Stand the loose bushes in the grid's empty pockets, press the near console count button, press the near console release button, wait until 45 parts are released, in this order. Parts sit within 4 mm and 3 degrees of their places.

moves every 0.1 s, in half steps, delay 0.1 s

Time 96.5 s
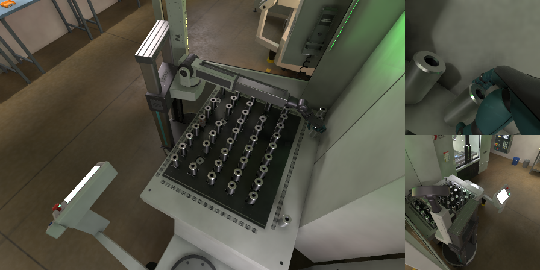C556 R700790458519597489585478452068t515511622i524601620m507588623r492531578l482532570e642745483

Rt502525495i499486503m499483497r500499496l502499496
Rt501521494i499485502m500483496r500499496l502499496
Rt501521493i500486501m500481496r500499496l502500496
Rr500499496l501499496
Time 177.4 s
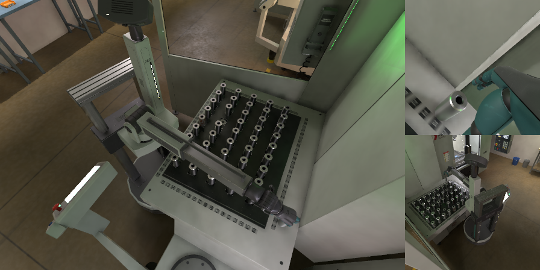C556 R606772312508600497595492469093t515491622i524603619m506604623r492532578l482532570e553725332

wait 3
R498500500
hold
R498500500
hold
hold
R506484499500510498500
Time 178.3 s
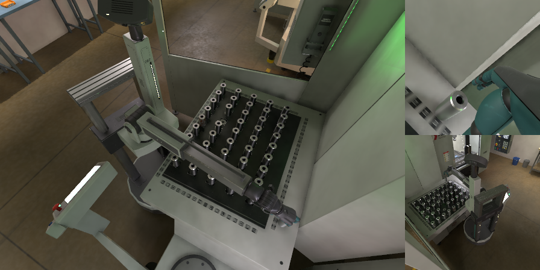C556 R605772312508600497595491469093t515491622i524603619m506604623r492532578l482532570e553725333

R512472501500520498500
R518478504500526500500
R521496505500528500500
R518514502500524500500
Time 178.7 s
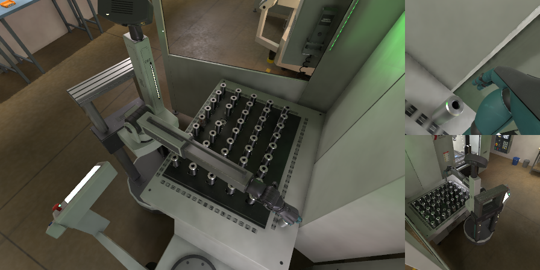C556 R608768313508600496590491458093t515491622i524603619m506604623r492532578l482532570e556722336

R512524501500516500500
R506518501500508500500
hold
hold
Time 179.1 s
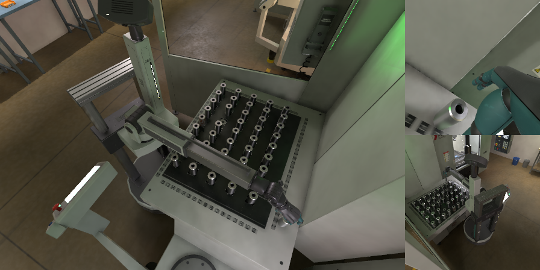C556 R611772313508600496584491446093t515491622i524603619m506604623r492532578l482532570e560725340

hold
R497516497
R497536497
R497552497
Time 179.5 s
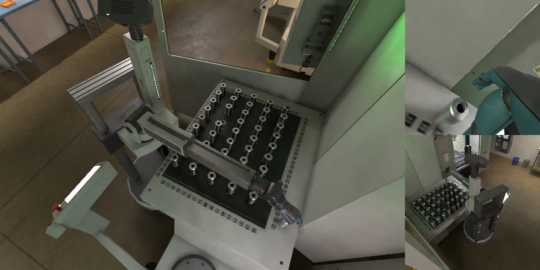C556 R610774313508600495584491446093t515491622i524603619m506604623r492532578l482532570e560726340

R499556498
R499550498
R499544498t500501500i500499501m500499500
R499530498t500503500i499500500
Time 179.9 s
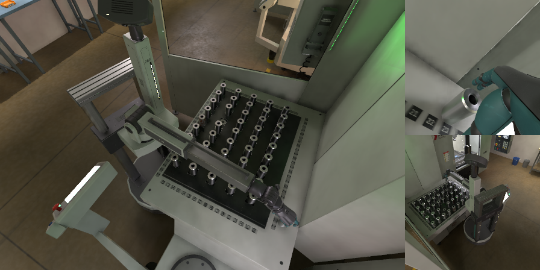C556 R610785313507600495584491446093t515491622i524603619m506604623r492532578l482532570e560736340

R498520500t501509501i499496501m500496500r500499499l501500499
R498508500t501500500i500499501m500499500r499500500l500500501
Rt500499500i500501500l500500501
Rt500509501i500496501m500495501r500499497l501500499
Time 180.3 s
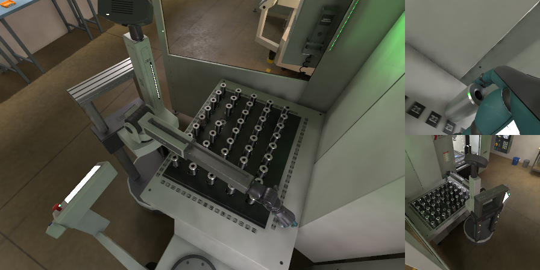C556 R610789313507600495584491446091t515495623i524601620m506602623r491531578l482532570e560740340

Rt500522501i500490502m500489501r500499496l502499496
R500500498t501534498i499485503m500483500
Rt501528498i499487503m500486500r500499496l502499496
Rt502526492i499479502m500481496r500499496l502499496
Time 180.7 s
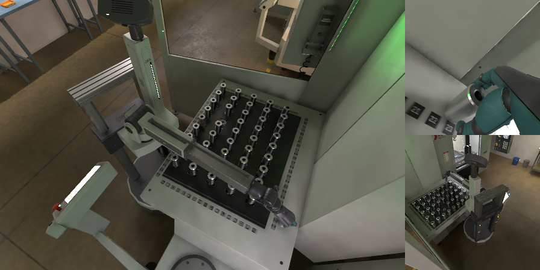C556 R611789313508600495584491446056t516520623i523593622m506589624r491531575l483531567e560740340

Rt501518493i499479501m500483496r500499496l501499496
R496502501i499480501r500499496l501499496
R493500503t502520493i499487500r500499496
R491500504503500503500t502522491i499489499r500499496l501500498
